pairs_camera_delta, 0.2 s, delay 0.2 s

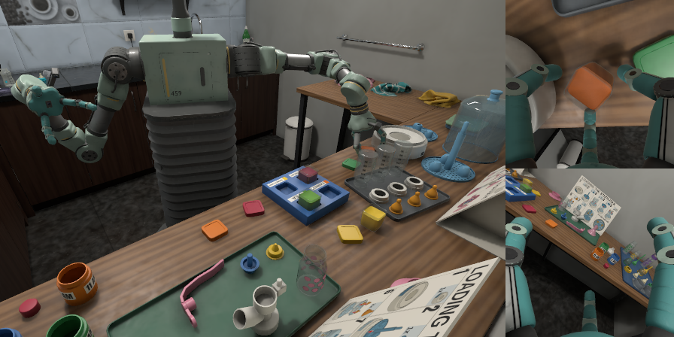R -523 -152 777, 76 40 -51, -64 34 -69, 142, tips 0 -82 147, 71 41 147, -71 41 147. L 424 -73 1055, 34 84 43, -65 53 -53, 77, tips 0 46 147, 40 -23 146, -40 -23 147. Base. Camera 528, 1 -85 -52

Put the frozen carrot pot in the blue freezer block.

R: position x=+0 y=+0 z=+0 rotation rx=+0.0 ry=+0.0 rz=-0.1 | L: position x=+0 y=+1 z=+1 grip=-18 thumb thumb_x=+0 thumb_y=-11 thumb_z=+0 index index_x=-8 index_y=+5 index_z=+0 middle middle_x=+9 middle_y=+5 middle_z=+0 | base forward=+0 left=+0 turn_left=+0.0
